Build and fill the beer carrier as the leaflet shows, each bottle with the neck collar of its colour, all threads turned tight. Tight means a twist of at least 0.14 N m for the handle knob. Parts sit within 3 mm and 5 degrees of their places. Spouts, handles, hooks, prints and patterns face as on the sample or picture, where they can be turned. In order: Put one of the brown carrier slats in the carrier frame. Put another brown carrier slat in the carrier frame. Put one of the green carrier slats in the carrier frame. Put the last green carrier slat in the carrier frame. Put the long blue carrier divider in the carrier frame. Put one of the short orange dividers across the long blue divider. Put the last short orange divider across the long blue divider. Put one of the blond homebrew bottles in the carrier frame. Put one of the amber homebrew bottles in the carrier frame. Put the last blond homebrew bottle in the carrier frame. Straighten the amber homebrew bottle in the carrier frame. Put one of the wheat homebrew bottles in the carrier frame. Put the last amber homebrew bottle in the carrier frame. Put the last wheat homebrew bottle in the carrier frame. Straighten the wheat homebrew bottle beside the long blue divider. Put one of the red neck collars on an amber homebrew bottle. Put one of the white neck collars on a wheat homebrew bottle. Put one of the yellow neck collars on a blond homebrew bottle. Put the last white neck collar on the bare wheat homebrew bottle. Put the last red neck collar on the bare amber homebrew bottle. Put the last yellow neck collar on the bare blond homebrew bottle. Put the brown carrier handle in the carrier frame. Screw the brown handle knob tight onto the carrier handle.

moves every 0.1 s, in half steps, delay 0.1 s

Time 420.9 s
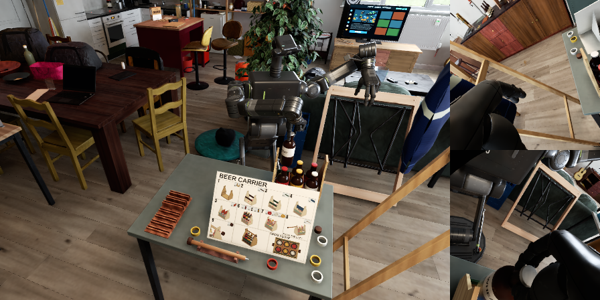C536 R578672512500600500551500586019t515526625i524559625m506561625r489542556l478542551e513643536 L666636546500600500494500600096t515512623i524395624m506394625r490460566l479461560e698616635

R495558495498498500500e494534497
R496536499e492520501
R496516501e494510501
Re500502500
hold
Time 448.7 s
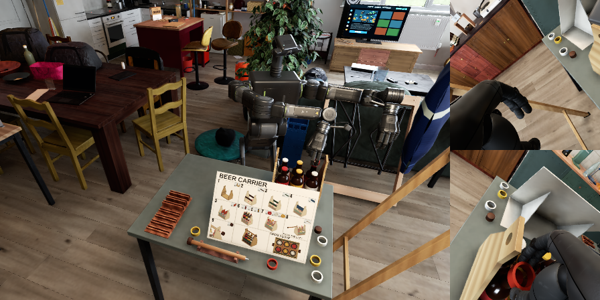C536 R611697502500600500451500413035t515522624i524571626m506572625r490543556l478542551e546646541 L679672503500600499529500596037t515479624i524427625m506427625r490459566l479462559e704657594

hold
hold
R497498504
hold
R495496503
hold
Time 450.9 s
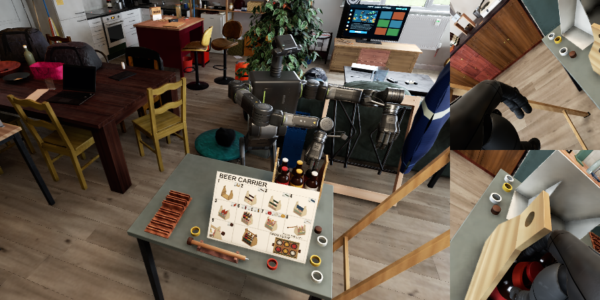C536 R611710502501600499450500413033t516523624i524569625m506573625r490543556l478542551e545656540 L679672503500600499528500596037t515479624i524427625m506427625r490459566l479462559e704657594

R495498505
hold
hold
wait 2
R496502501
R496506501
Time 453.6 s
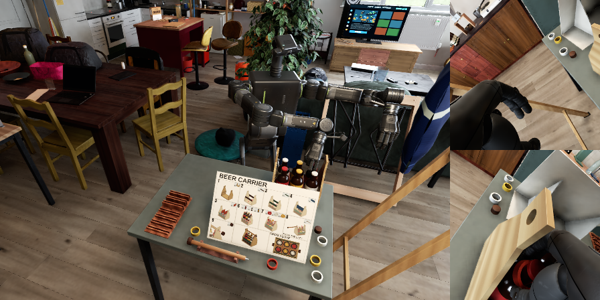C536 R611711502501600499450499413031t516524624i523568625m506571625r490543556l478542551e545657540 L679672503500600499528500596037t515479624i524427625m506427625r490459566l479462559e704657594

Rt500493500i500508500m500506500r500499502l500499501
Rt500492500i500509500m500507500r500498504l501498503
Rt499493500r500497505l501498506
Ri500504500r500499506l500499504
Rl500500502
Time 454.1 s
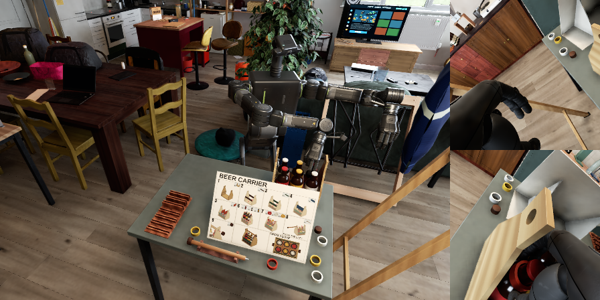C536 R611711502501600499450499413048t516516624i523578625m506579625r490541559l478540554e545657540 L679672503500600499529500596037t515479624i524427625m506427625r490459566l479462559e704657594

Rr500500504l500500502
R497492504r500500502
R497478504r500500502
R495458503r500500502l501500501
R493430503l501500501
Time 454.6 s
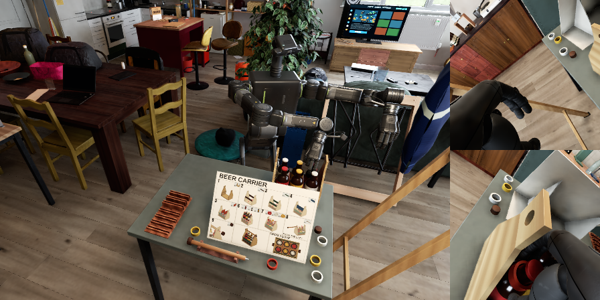C536 R611710502501600499451499413050t515514624i523579625m506580625r490541565l478540558e545656540 L679672503500600499528500596037t515479624i524427625m506427625r490459566l479462559e704657594

R487410506
R461408517l500499501e464434495
R435420527e441430491
R417434530e420428494
R408442533e417418504
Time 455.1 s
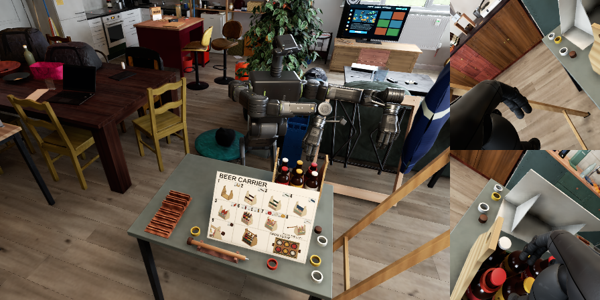C536 R604690505501600498451499413051t515514624i523579625m506580625r490540566l478539559e537642539 L679672503500600499529500596037t515479624i524427625m506427625r490459566l479462559e704656594

R406446535e415406518
R406442537e413410526
R410448535e421426531
R418454533e427442532
R436464525e445454530
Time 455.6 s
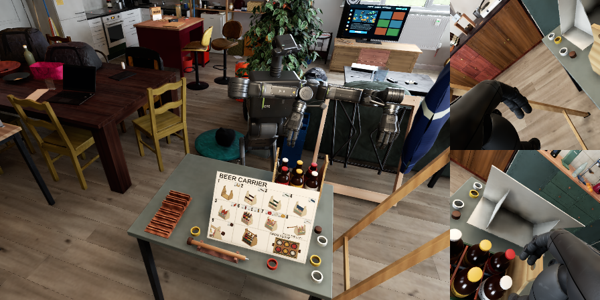C536 R581675513501600498451499413051t515514624i523579625m506580625r490540566l478539559e514621543 L679672503500600499529501596037t515479624i524427625m506427625r490459566l479462559e704656594

R457476516e466462525
R479486507e486476516
hold
hold
hold
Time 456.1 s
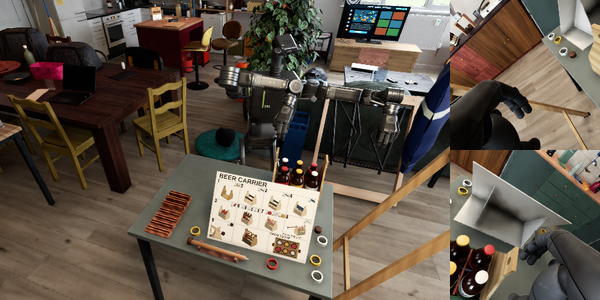C536 R571670517501600499451499413051t515514624i523579625m506580625r490540566l478539559e505613549 L679672503500600499529500596037t515479624i524427625m506427625r490459566l479462559e704657594

hold
B498497501
B495492503
B491485506
B488480508
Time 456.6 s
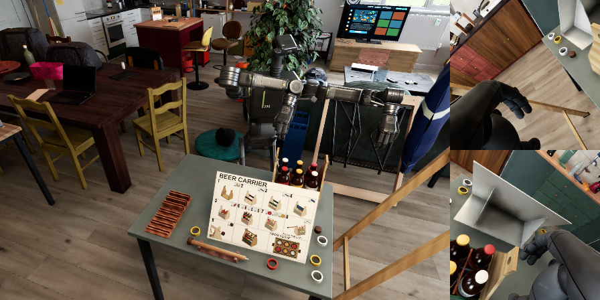C536 R571670517500600499451499413051t515514624i523579625m506580625r490540566l478539559e504613549 L679673504500600500528500596037t515479624i524427625m506427625r490459566l479462559e703657595

B485474510
B482469512
R498498502 B479464515
B477460516
B475455518
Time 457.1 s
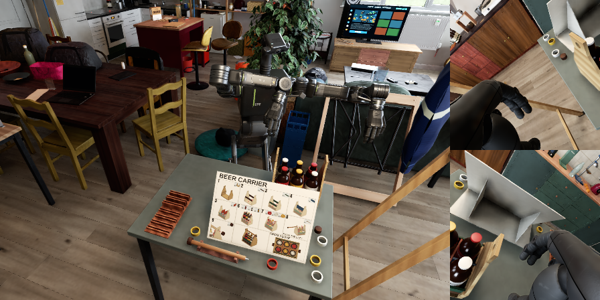C536 R560670525501600499454499411051t515514624i523579625m506580625r490540566l478539559e491613554 L668672516500600499524500597037t515479624i524427625m506427625r490459566l479462559e689657608

B472451519
B470448521
B468445521
B467442523
B466440524
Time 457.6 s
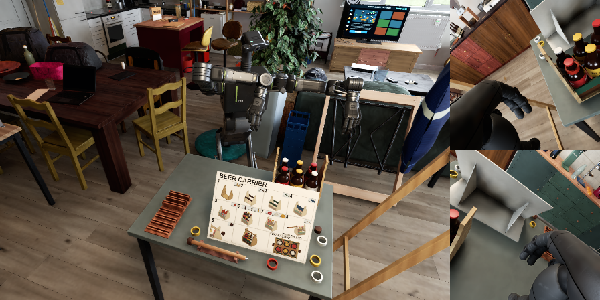C536 R539670538501600499461499408051t515514624i523579625m506580625r490540566l478539559e469613562 L648672537500600499517500599037t515479624i524427625m506427625r490459566l479462559e662657630

B465438525
B464437525
B463435526
B463436525
B463436525
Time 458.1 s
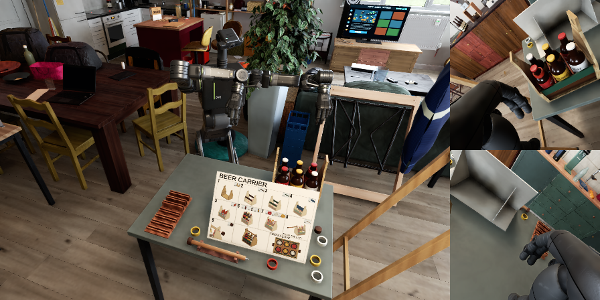C536 R512670551501600499470499405051t515514624i523579625m506580625r490540566l478539559e441613568 L621672560500600500508500600037t515479624i524427625m506427625r490459566l479462559e626657654

B464436525
B465437525
B466439524
B467442523
B468445522
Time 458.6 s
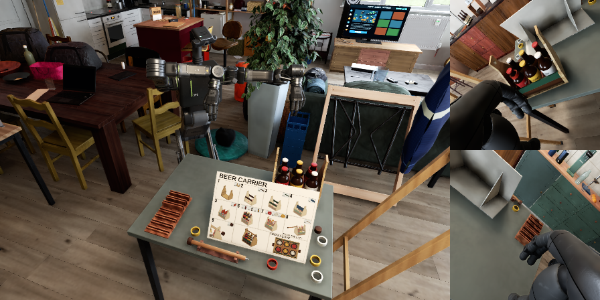C536 R484670562501600499479499402051t515514624i523579625m506580625r490540566l478539559e412613573 L591672581501600499499501600037t515479624i524427625m506427625r490459566l479462559e588657675

B470448521
B472452519
B475456517
B478461515
B480465514
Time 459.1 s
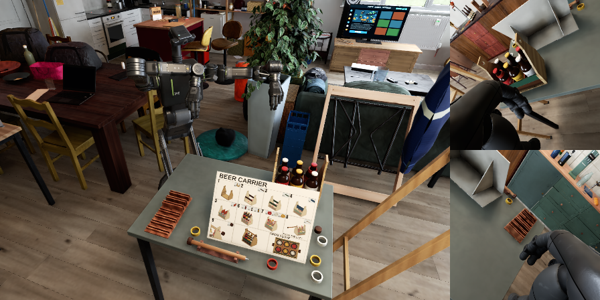C536 R461670569501600499486499401051t515514624i523579625m506580625r490540566l478539559e388613574 L566672596501600499491501600037t515479624i524427625m506427625r490459566l479462559e557657690

B482470512
B485475510
B489481508
B493487506
B496493503
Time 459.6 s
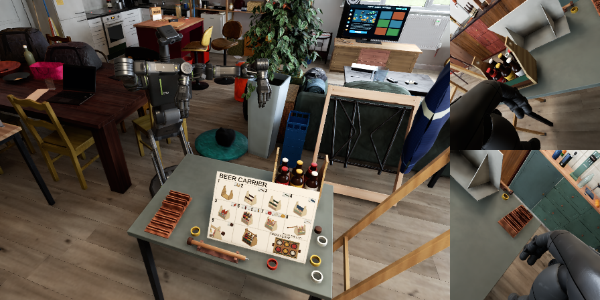C536 R447670572502600499490499400051t515514624i523579625m506580625r490540566l478539559e375613574 L551672604501600499487501599037t515479624i524427625m506427625r490459566l479462559e538657697

B498497501
B500497502
B500494505
B500490508
B500485510
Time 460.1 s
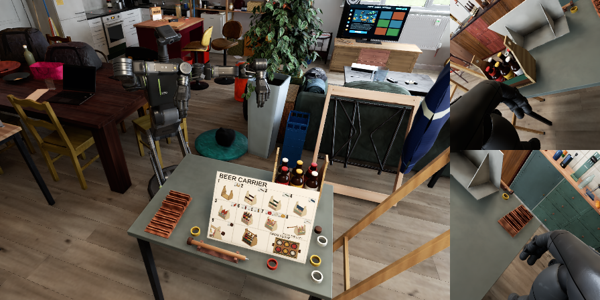C536 R447670572501600499491499400051t515514624i523579625m506580625r490540566l478539559e373613573 L551673605500600500486500599037t515479624i524427625m506427625r490459566l479462559e535657698

B500481513
B500477516
B500473519
B501470521
B501466524
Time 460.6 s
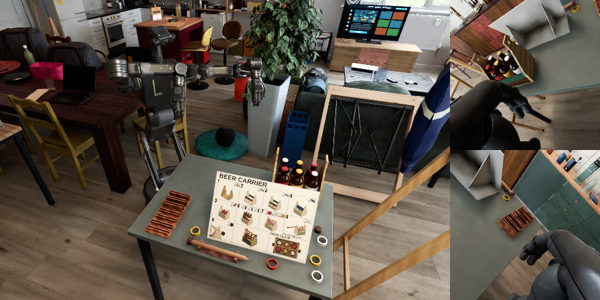C536 R442670569501600499497499400051t515514624i523579625m506580625r490540566l478539559e368613567 L544672608501600500481500598037t515479624i524427625m506427625r490459566l479462559e524657699

B501462527
B501459529
B501457531
B501453533
B502449536
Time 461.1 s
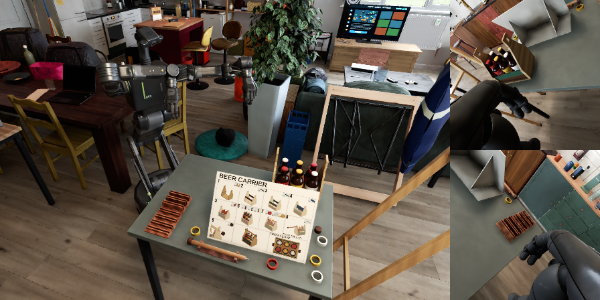C536 R434670563501600499507499400051t515514624i523579625m506580625r490540566l478539559e361613553 L532672612501600500471500596037t515479624i524427625m506427625r490459566l479462559e503657701

B502446538
B502444540
B502441542
B503439544
B503436546
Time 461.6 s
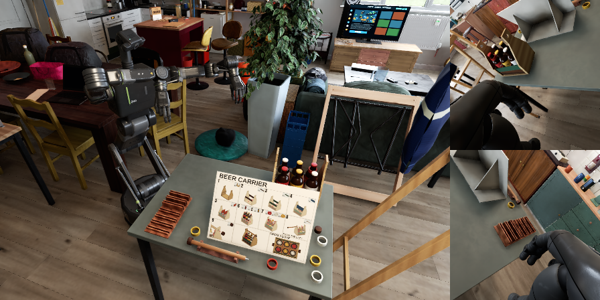C536 R425670554501600499521499402051t515514624i523579625m506580625r490540566l478539559e354613533 L514672616501600500457501590037t515479624i524427625m506427625r490459566l479462559e473657700

B503434547
B503432548
B503430550
B503428551
B503427552
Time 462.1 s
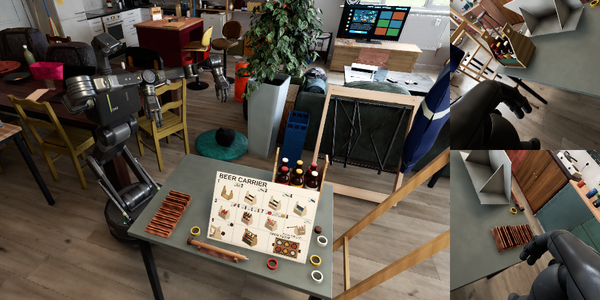C536 R415670540502600500538499407051t515514624i523579625m506580625r490540566l478539559e349613508 L492672617501600500442501582037t515479624i524427625m506427625r490459566l479462559e437657693

B504427552
B504426553
B504423555
B504423555
B504422555
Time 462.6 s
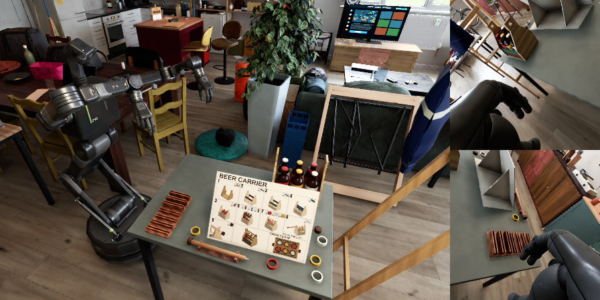C536 R408670524502600500555499417051t515514624i523579625m506580625r490540566l478539559e349613479 L468672614501600500427501569037t515479624i524427625m506427625r490459566l479462559e398657677

B504422555
B504422555
B504423555
B504424555
B504425554
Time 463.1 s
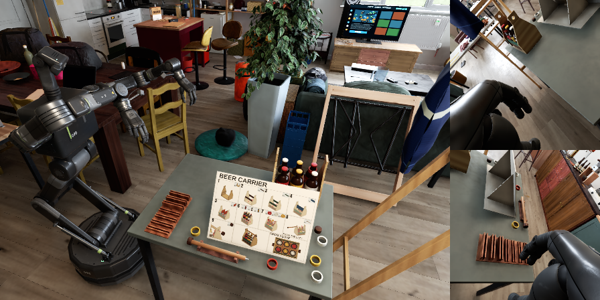C536 R403670506502600500570499428051t515514624i523579625m506580625r490540566l478539559e355613448 L446672606501600500416501554037t515479624i524427625m506427625r490459566l479462559e363657653

B504426553
B503425554
B503426553
B503429550
B503429550
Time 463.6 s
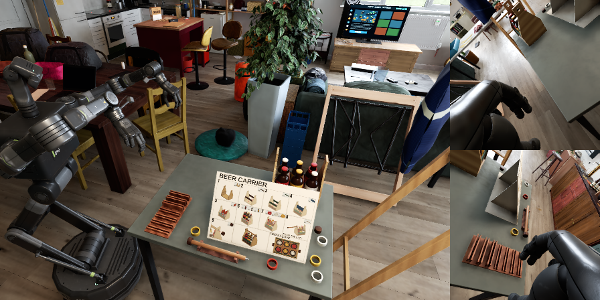C536 R403670486501600501584499445051t515514624i523579625m506580625r490540566l478539559e367613422 L423672593501600500406501534037t515479624i524427625m506427625r490459566l479462559e334657623

B503432548
B503433548
B503435547
B503437545
B503441541
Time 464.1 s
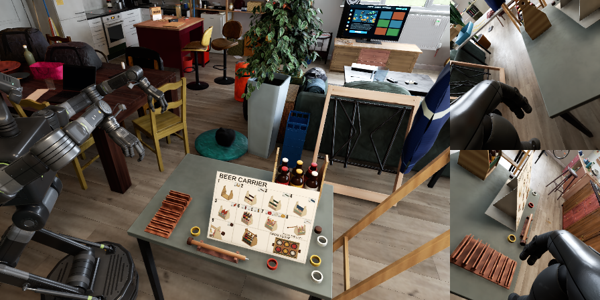C536 R405670469501600501592499462051t515514624i523579625m506580625r490540566l478539559e382613400 L406672578501600500401501516037t515479624i524427625m506427625r490459566l479462559e313657592

B502442541
B502446539
B502449537
B502451534
B501454532
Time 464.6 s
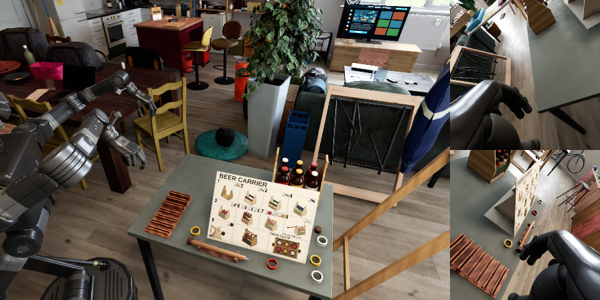C536 R410670456501600501597499476051t515514624i523579625m506580625r490540566l478539559e397613384 L394672563501600500400501502037t515479624i524427625m506427625r490459566l479462559e300657563

B501458530
B501462528
B501465525
B500469522
B500472520
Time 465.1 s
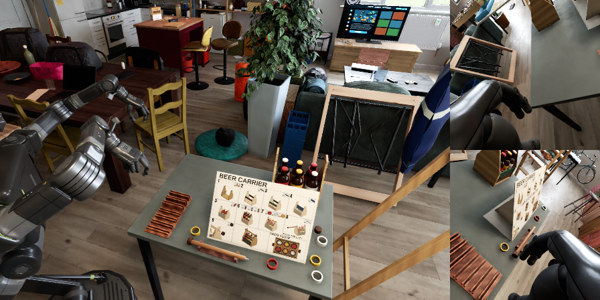C536 R415670446501600501599499486051t515514624i523579625m506580625r490540566l478539559e410613373 L388672552500600501400501491037t515479624i524427625m506427625r490459566l479462559e294657542

B500477517
B501480515
B500484511
B500488508
B500492505
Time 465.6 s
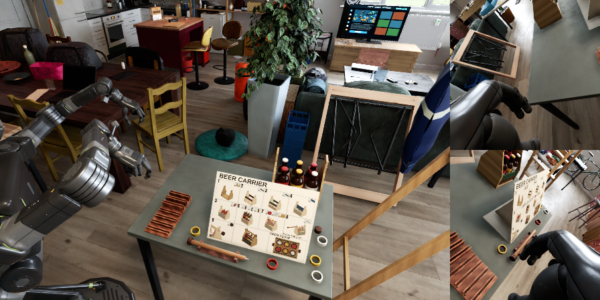C536 R418670442501600501600499492051t515514624i523579625m506580625r490540566l478539559e417613369 L384672545500600501401500485037t515479624i524427625m506427625r490459566l479462559e291657529

B500496503
hold
hold
hold
hold
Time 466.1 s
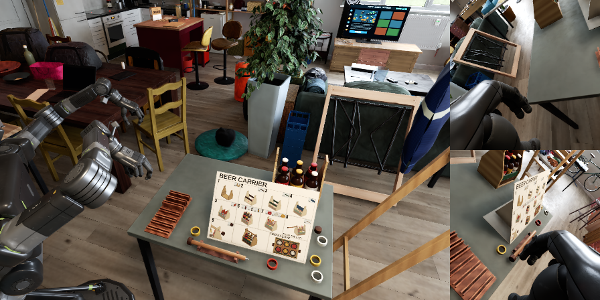C536 R418670441501600501600499493051t515514624i523579625m506580625r490540566l478539559e418613368 L383672544500600500401500484037t515479624i524427625m506427625r490459566l479462559e291657527

hold
hold
B502498500
B505494500
B509489500
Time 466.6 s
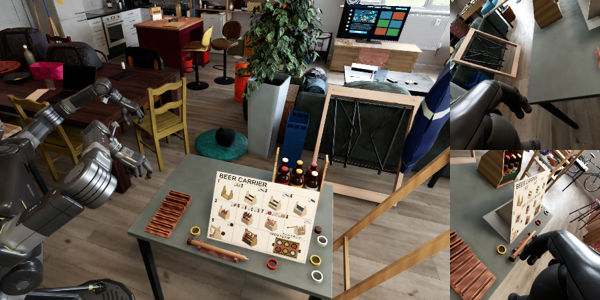C536 R418670441501600501600499493051t515514624i523579625m506580625r490540566l478539559e419613367 L384672544500600501401500484037t515479624i524427625m506427625r490459566l479462559e291657527

B513484499
B517479499
B520475499
B523472499
B526469499
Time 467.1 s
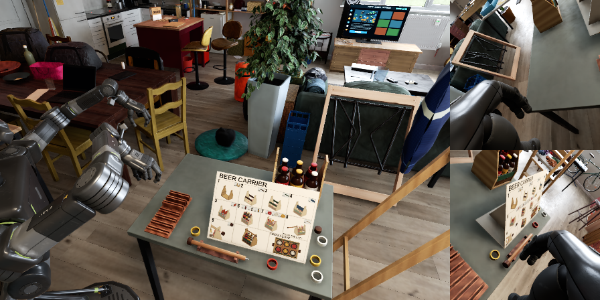C536 R429670436501600501600499493051t515514624i523579625m506580625r490540566l478539559e430613362 L395672539500600501401501484037t515479624i524427625m506427625r490459566l479462559e302657523

B529465499
B532461498
B535458498
B538454498
B539452498
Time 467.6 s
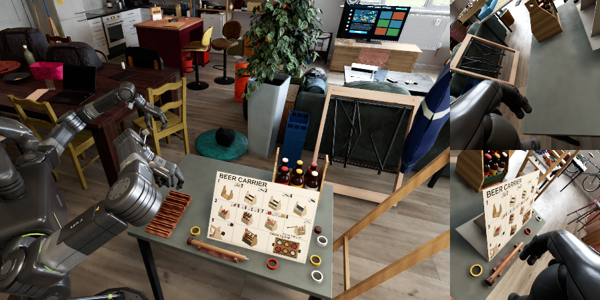C536 R453670427501600501600499493051t515514624i523579625m506580625r490540566l478539559e453613353 L419672530501600500401501485037t515479624i524427625m506427625r490459566l479462559e326657514

B541449498
B543447498
B544447498
B546445498
B547443498
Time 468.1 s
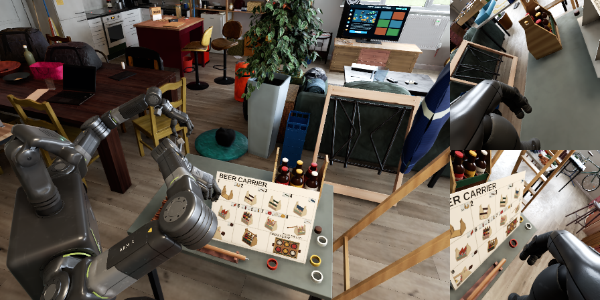C536 R486670413501600501600499492051t515514624i523579625m506580625r490540566l478539559e485613339 L453672516500600501401500485037t515479624i524427625m506427625r490459566l479462559e360657501

B547442498
B548441497
B548441497
B548442498
B547443498
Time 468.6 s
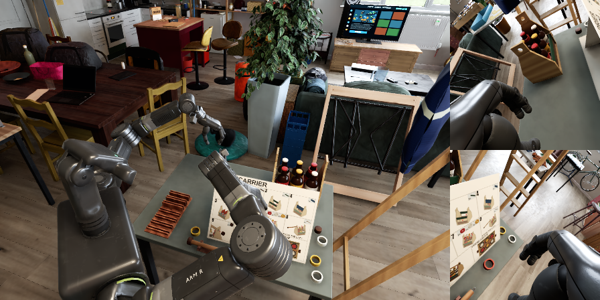C536 R524670397501600501600499491051t515514624i523579625m506580625r490540566l478539559e522613323 L492672500500600500401500486037t515479624i524427625m506427625r490459566l479462559e398657486

B547443498
B546445498
B545446498
B543448498
B541449498
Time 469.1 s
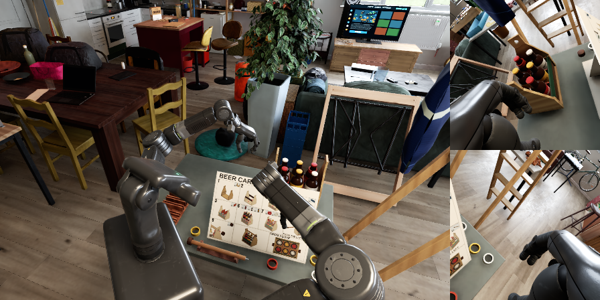C536 R560670381501600501600499490051t515514624i523579625m506580625r490540566l478539559e558613308 L528672485500600500401500487037t515479624i524427625m506427625r490459566l479462559e435657471

B539452498
B536455498
B535458498
B532461498
B529465499
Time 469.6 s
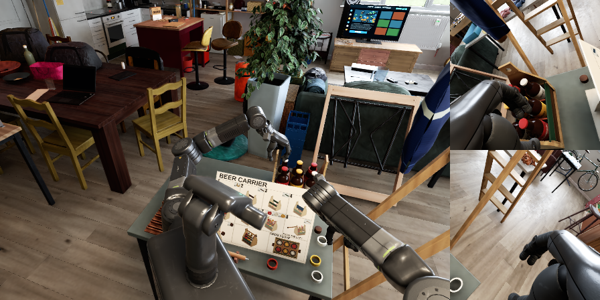C536 R588670369501600501599499490051t515514624i523579625m506580625r490540566l478539559e587613294 L557672473500600501401500488037t515479624i524427625m506427625r490459566l479462559e466657458

B526468499
B523472499
B520476499
B517480499
B513485499
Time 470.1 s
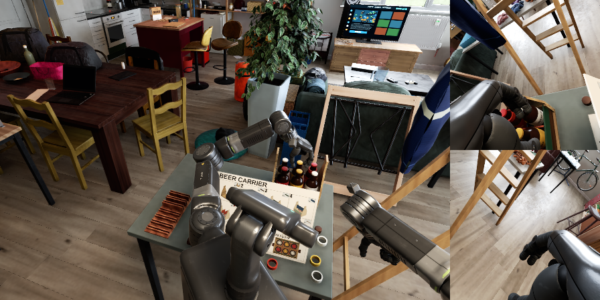C536 R610670359501600501599499489051t515514624i523579625m506580625r490540566l478539559e607613285 L580672463500600501401500488037t515479624i524427625m506427625r490459566l479462559e486657450

B509489499
B505493500
hold
hold
hold
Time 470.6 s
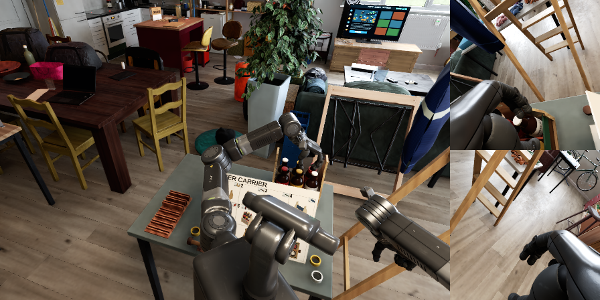C536 R616670356501600501599499489051t515514624i523579625m506580625r490540566l478539559e613613282 L586672460500600501401500488037t515479624i524427625m506427625r490459566l479462559e492657447

hold
hold
hold
hold
hold
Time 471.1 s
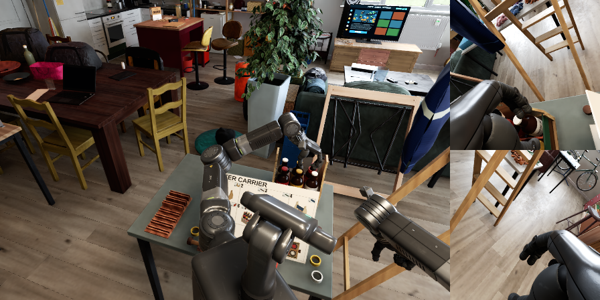C536 R616670356501600501599499489051t515514624i523579625m506580625r490540566l478539559e613613282 L586672460500600500401500488037t515479624i524427625m506427625r490459566l479462559e493657447

hold
L503502494500494500500t500504500i500497500m500496500
L512508490500486500500t500506500i500494500m500494500
L520516485500476500500i500495500
L527524482500468500500
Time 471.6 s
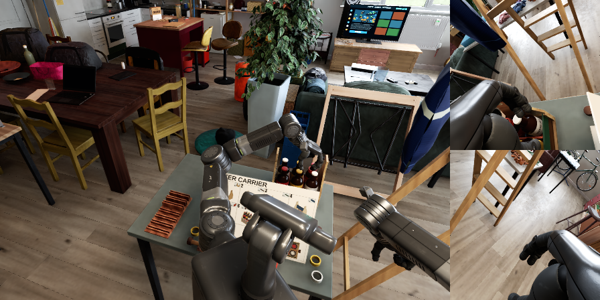C536 R616670356501600501599499489051t515514624i523579625m506580625r490540566l478539559e613613282 L587673460500600500401500484043t515482624i524424625m506424625r490459566l479462559e493657447

L529528480500462500500
L531528480500462500500
L531528478500462500500
L529528480500462500500
L529528480502460500500
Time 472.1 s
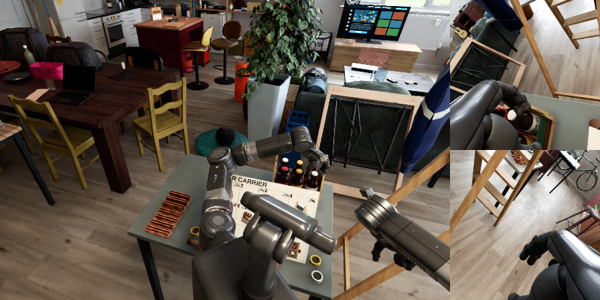C536 R616670356501600501599499489051t515514624i523579625m506580625r490540566l478539559e613613282 L595681455500600500412500453048t515485624i524421625m506421625r490459566l479462559e499659447

L529528478502460500500
L530528476500462500500
L528526478500462498500
L528528478500462500500
L526528473500462500500e552504487
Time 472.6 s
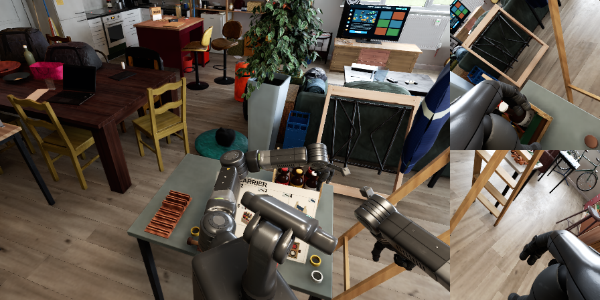C536 R616670356501600501599499489051t515514624i523579625m506580625r490540566l478539559e613613282 L603689450500600500434500425048t515485624i524421625m506421625r490459566l479462559e511661446

L526530472500462500500
L524530471502462500500
L523530469500462500500
L518528470500462500500
L515532468500462500500
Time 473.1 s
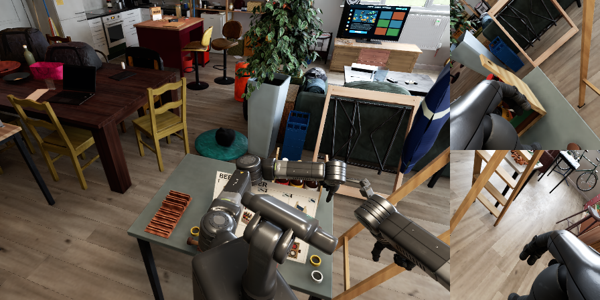C536 R616670356501600501599499489051t515514624i523579625m506580625r490540566l478539559e613613282 L610697444500600500463500407048t515485624i524421625m506421625r490459566l479462559e525664441

L513534469500462500500
L510534471500462500500
L506536473500462500500e540514476
L502540472500460500500e538504477
L498540475500462500500e533494481
